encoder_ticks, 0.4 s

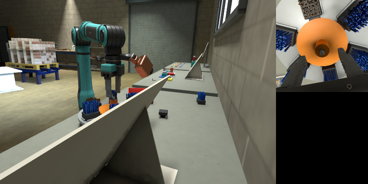R joints 48 -10 106 0 83 -38, 396 -368 140, 0 0 -100, 17 98 0, 64. Camera 642 -1020 331, -20 94 -26, 98 22 2
2591,1939,3256,2048,2995,1619,64

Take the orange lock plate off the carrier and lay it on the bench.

2591,1943,3309,2048,2940,1620,64
